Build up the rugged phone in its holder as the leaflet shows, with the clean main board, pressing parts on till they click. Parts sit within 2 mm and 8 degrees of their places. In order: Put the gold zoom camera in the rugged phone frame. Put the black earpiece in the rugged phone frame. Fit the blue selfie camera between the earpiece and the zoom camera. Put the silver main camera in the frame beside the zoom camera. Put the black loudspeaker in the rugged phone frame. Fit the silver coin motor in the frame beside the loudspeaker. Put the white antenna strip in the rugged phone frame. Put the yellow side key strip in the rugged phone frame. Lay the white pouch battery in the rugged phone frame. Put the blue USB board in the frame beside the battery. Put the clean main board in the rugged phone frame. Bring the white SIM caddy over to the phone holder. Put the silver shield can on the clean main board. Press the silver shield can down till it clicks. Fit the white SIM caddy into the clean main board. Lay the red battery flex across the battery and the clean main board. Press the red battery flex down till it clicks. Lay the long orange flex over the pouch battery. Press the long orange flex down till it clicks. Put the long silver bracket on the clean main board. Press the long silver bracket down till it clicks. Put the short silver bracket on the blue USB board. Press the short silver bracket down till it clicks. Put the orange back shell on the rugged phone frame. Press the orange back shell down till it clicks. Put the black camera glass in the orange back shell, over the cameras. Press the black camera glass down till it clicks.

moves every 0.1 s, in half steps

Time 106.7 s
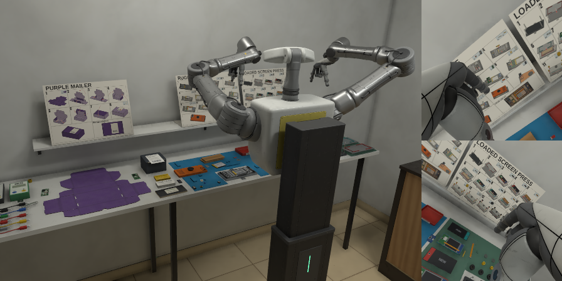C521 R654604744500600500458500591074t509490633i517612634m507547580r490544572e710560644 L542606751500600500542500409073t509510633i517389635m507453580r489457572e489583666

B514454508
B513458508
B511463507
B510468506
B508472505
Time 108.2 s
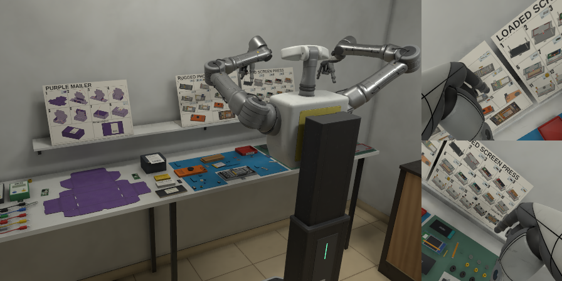C521 R669603765500600500455500589074t509490633i517612634m507547580r490544572e730560669 L556606768500600500545500411073t509510633i517389635m507453580r489457572e508583682

hold
hold
hold
hold
hold
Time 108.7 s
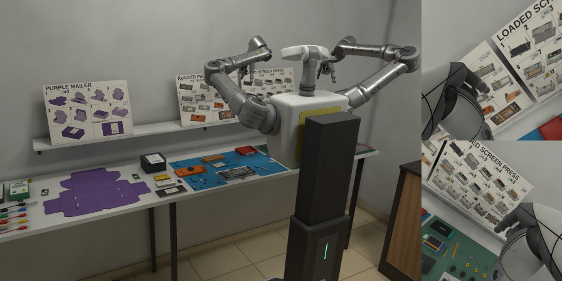C521 R668603764500600500455500589074t509490633i517612634m507547580r490544572e730560669 L556606768500600500545500411073t509510633i517389635m507453580r489457572e508583682

hold
hold
hold
hold
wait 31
R496518493500502500500t501505501i500492502 L492506484500504500500t501495501i500503501
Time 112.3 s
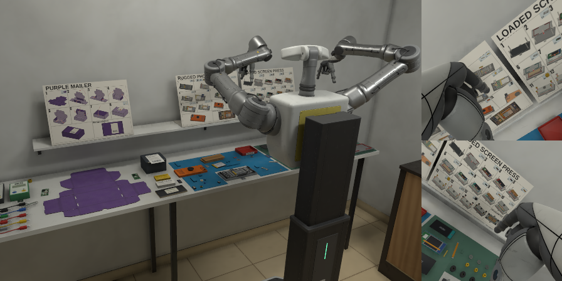C521 R669603764500600500455500589074t509490633i517612634m507547580r490544572e730560669 L556606768500600500545500411073t509510633i517389635m507453580r489457572e508583682

R492540491500506500500t501508501i499488502 L480516470500508500500t501492501i499506501
R487566487500510500500t502510500i500487501 L465530451500514500500t502490500i500509500
R481586486502514499500t502510500i500489499 L455540439500518500500t502490500i500510500
R480608484502514499500t502510499i500490495 L447550427500520500500t502490499i500509499
R481622482502514499500t502510496i500490492 L442558421499522498500t502490496i500510496
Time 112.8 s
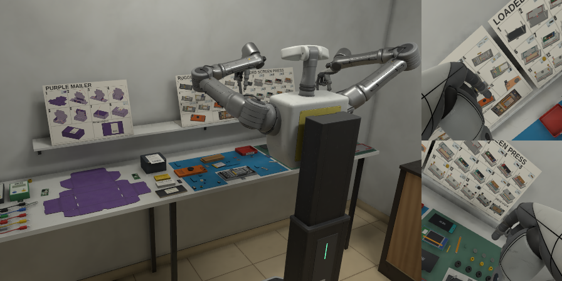C521 R666620763500600500462501593052t511503634i517595635m507547580r490544572e728557669 L549614758499600500535501406054t511497634i517401636m507453580r489457572e491591674

R483628482501514502500t502510492i500490490 L443566418499524498500t503490492i500510492e408550431
R484628484501512502500t502510490i500491493 L443568418497524499500t503490490i500510490
R486630486501510502500t502509492i500491496 L444570420497524499500t502491492i500509492
R488630489503510501500t502510496i501490499 L445572421499524498500t502490496i500509496
R489628491503508501500t501508499i501493500 L446576423499522498500t501492499i501510499
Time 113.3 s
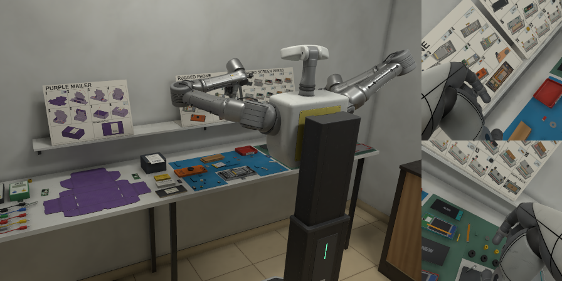C521 R662657759500600500474500597025t515521622i517577624m507547580r490544572e731569683 L533633735500600501512501401026t515479622i517420624m507453580r489457572e468605654

R489626491502506499500i501495500 L445578424497522499500i501510500
R493616493500506500500t501504500i501496500 L447582427497522499500i501505500
R496604493t500504500 L448586429499520498500t500497500i500504500
R498580494t501504500i500498500 L452588431499518498500t500497500i500502500
R499556496t500501500 L454592435500518500500t501495500
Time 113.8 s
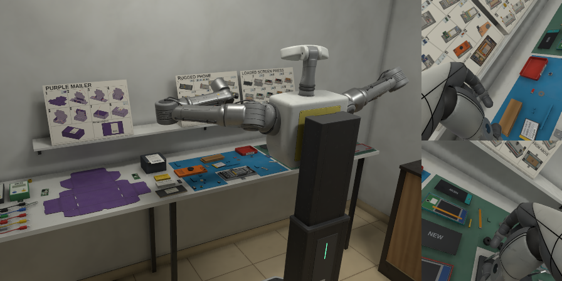C521 R660686758500600499478501598014t516529622i518571624m507547580r490544572e734591696 L519656717500600500494500400015t516473623i518429624m507453580r489457572e455618627

R501530497t500505499i500494498m500500499r500500499 L459596438500518500500t500497499i500503499r500500499e479538408
Rt501502500i500499500m500499500r499500500 L461602445500516500500t500493498i501508497m500500498r500500497e487532420
R499498498t500503499i500498499m500499500 L465606451499514498500t500499500i500501500m500500501r501500500e494538430
Rt500500501i500502501m500500501 L471608460499512498500i500498501m500500501r500500501
Rt500500501 L479604468500508500500
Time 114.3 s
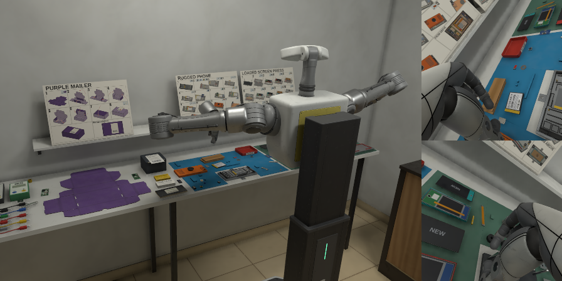C521 R660690758500600500478500598009t517532622i518568623m507546580r489544571e734595698 L510683704500600500479500402009t517468622i518432623m507453580r489457571e452629606

Rt500499500r501500500 L486594478500504500500
L494572487500502500500
L497552492
L499526496
Rt500501500
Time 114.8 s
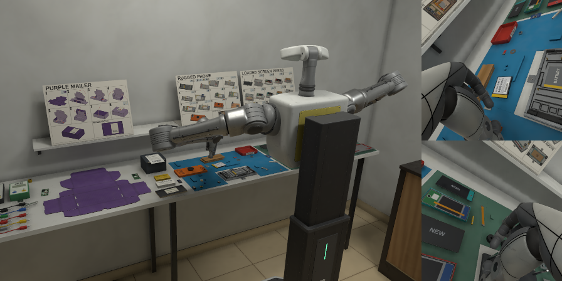C521 R660690758500600500478500598011t516531622i518569624m507547580r490544571e734595698 L508700701500600500477500403011t517469622i518430624m507453580r489457571e454639602

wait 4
R501496497
hold
hold
R499498496
hold
R501498497 L499498496t500498500i500501500
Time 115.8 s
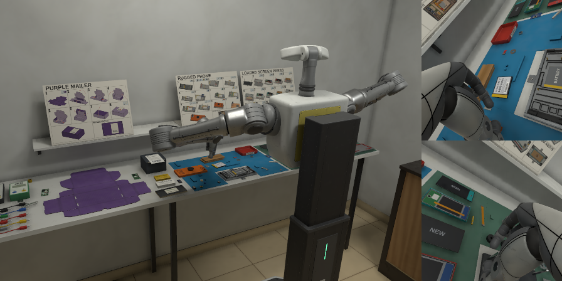C521 R660690758500600500478500598010t517532622i518569624m507547580r490544571e734594698 L508700701500600500477500403011t517469622i518430624m507453580r489457571e454639602

L494500484500504500500t500497499i500503499m500500499r500500499
L487506473500508500500t500499500i500501500m500500499r501500500
L479514458500512500500m500500501
L473520446500514500500m500500501
L469530432500518500500
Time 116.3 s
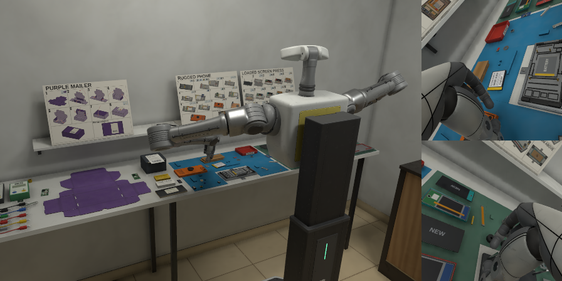C521 R660690758500600500478500597010t517532622i518569624m507547580r490544571e734594697 L504703693500600500470500405008t517467622i518432624m507453580r490457571e453635594

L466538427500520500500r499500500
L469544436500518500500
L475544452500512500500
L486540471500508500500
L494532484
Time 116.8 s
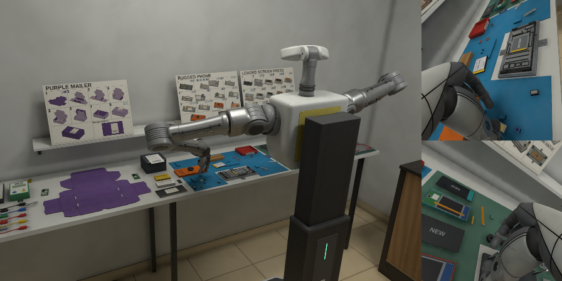C521 R660690758500600500478500598010t517532622i518569624m507547580r490544571e734594698 L497714679500600501457500410009t517467622i518431624m507453580r489457571e453630582

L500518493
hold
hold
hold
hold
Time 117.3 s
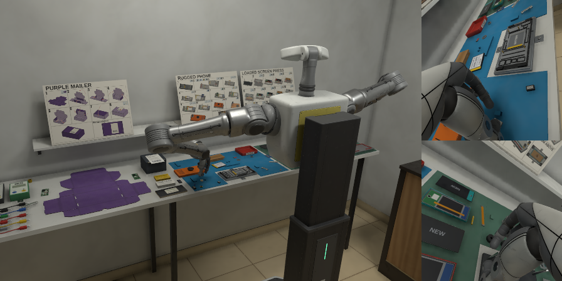C521 R660690758500600500478500598010t517532622i518569624m507547580r490544571e734594698 L497716678500600500457500410009t517467622i518431624m507453580r489457571e453631582

L498496494500510500500i500499500
L498492489500522500500
L494492484500536500500
L494494480499548498500
L491496475497556499500
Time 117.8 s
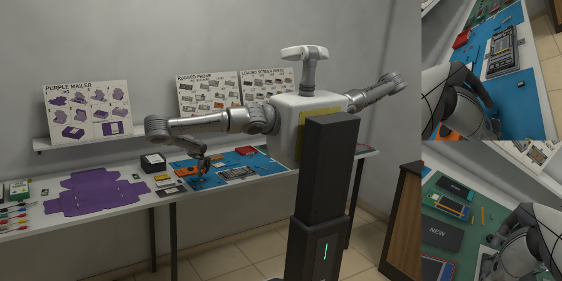C521 R660690758500600500478500598010t517532622i518569624m507547580r490544571e734594698 L496715676499600500440500420009t517467622i518431624m507453581r489457571e451620587

L491496472498562501500
L495498474500560500500
L497500478499554498500
L498502482496542498500
L498502487497530499500
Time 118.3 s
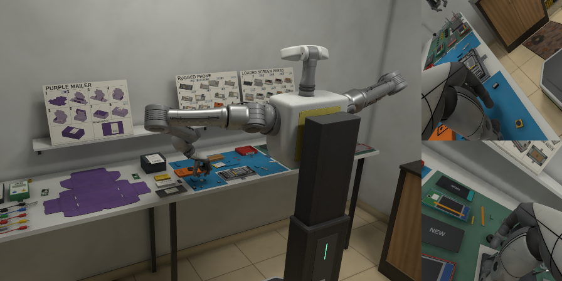C521 R660690758500600500478500598010t517532622i518569624m507547580r490544571e734594698 L494715670500600501408500462009t517467622i518431624m507453581r489457571e451614594

L500502493497516499500
hold
hold
hold
L499508488
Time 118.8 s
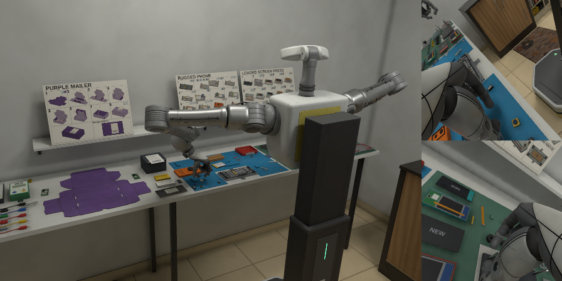C521 R660690758500600500478500598010t517532622i518569624m507547580r490544571e734594698 L494716669500600500405500468009t517467622i518431624m507453581r489457571e451615596

L499516481
L500524478e499506496
L498528479e500508500
L499530484
L499530488
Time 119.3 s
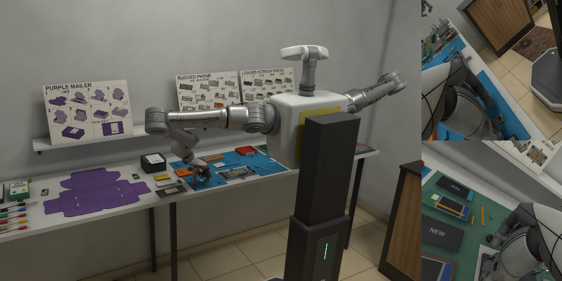C521 R660690758500600500478500598010t517532622i518569624m507547580r490544571e734594698 L494723665500600500405500468009t517467622i518431624m507453581r489457571e451617595

L501526494
L501522497
L502516499
L502510499
L501504497
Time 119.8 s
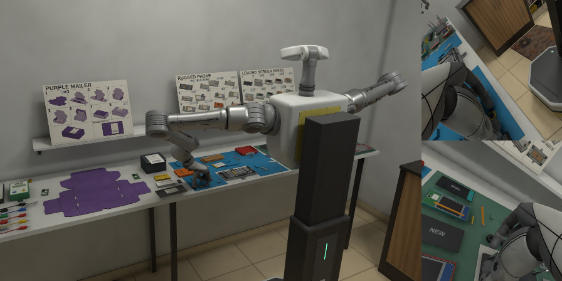C521 R660690758500600500478500598010t517532622i518569624m507547580r490544571e734594698 L494728664500600500405500468009t517467622i518431624m507453581r489457571e451621596

Lt500501500
Li499500500
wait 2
L498496497
L498492497
hold
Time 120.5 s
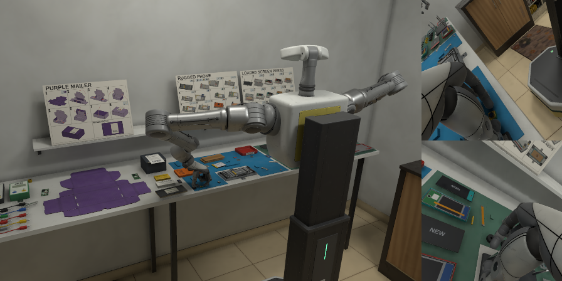C521 R660690758500600500478500598010t517532622i518569624m507547580r490544571e734594698 L494727664500600500405500468010t517468622i518431624m507453581r489457571e451620595

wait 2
Lt500497500i500503500
Lt501495500i501505500
Li501505500
Lt501495500i501505500
Lt501495500i500505500
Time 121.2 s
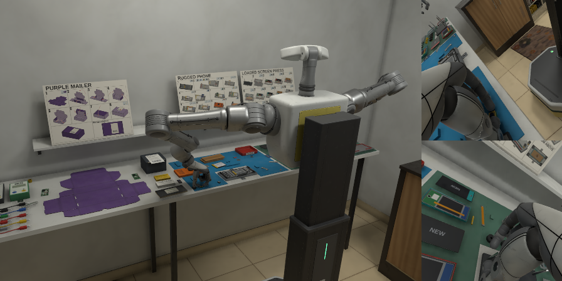C521 R660690758500600500478500598010t517532622i518569624m507547580r490544571e734594698 L494727664500600500405500468003t517463622i519435624m507453580r489457571e451620595

Lt501495500i500505500
Lt501495500i501505500
Lt500499499i500502499
Lt501496498i501505497m500500498r500500498
Lt501495498m500500496r500500497
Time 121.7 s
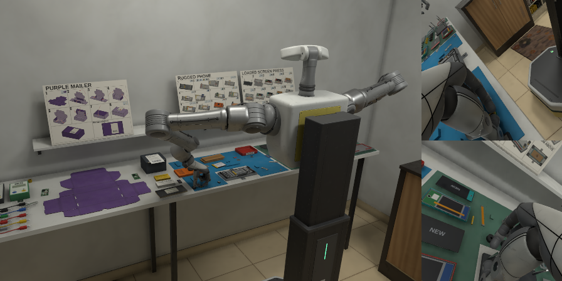C521 R660690758500600500478500598010t517532622i518569624m507547580r490544571e734594698 L494727664500600500405500468000t518461622i519439624m507453580r489457571e451620595

Lt501494498i501505497r500500497
Lm500500497r500500497
Lm500500497r500500497
Lm500500497r500500497
Lm500500497r500499497
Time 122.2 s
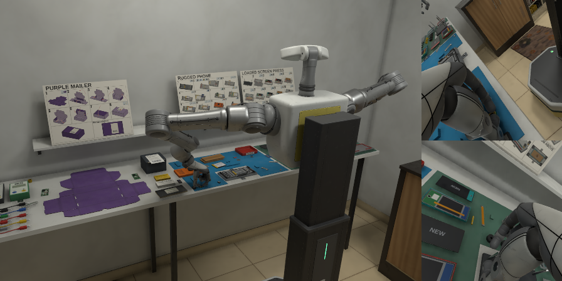C521 R660690758500600500478500598010t517532622i518569624m507547580r490544571e734594698 L494727664500600500405500468000t518460622i519439624m507453574r489457566e451620595

L502488499m500500497r500499497
L502470499
L514454514501498502500m500499497r500499498
L536450539500492500500
L557456563500486500500e500490550
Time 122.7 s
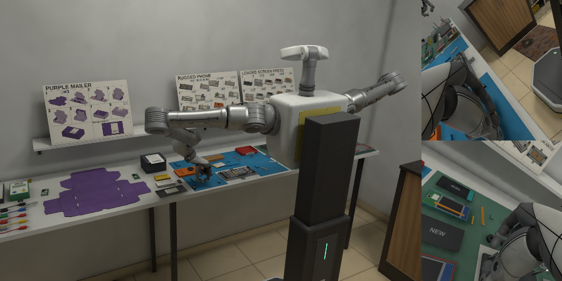C521 R660690758500600500478500598010t517532622i518569624m507547580r490544571e734594698 L497719668500600500406500466000t518460623i519439624m507452570r489455562e451616596

L572466582500484500500
L578476592500482500500
L582482594502480499500
L578488588502480499500
L570492576503482501500
